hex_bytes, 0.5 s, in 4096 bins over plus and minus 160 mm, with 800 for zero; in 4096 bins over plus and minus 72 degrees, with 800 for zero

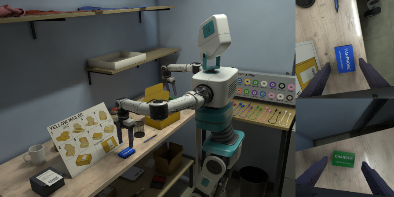R 182 775 2210, 22 97 14, 52 0 -86, 95. L -172 776 1342, 0 100 0, 76 0 -64, 78. Base. Camera 850, -2 35 94, 100 5 0

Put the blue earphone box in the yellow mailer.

7BB7EFAA880080080042F7FE80EAB67FD80180E630800800800
